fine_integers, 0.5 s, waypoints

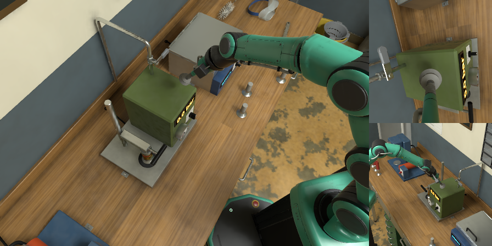R 341 -534 333, 37 -36 -86, -54 67 -51, 40. Camera 502 6 1059, -14 -45 -88, -97 24 4
34112,-53375,33309,-9663,26540,-7060,4000

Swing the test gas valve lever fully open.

33878,-62551,30739,-6928,26681,-7659,4000
